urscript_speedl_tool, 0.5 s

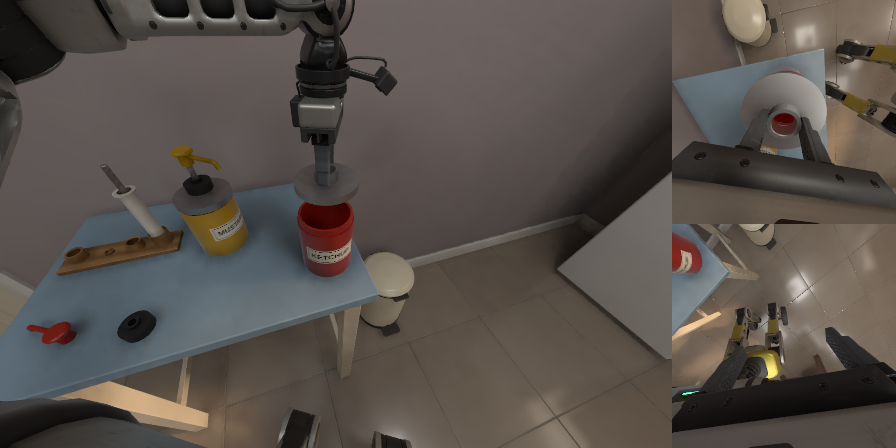R 254 70 59, 0 100 0, 99 0 -14, 110. L -18 204 345, 0 100 0, -12 0 -99, 42. Base. Camera 444, 0 70 72, 100 0 0

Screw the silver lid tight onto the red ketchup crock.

speedl(in_tool([0.000, 0.000, 0.000, 0.00, 0.00, 0.00]), a=5) # right
rq_move(0) # right
speedl(in_tool([0.005, 0.009, 0.019, 0.00, 0.00, 0.01]), a=5) # left
rq_move(191) # left
set_base([0.000, 0.000, 0.000])
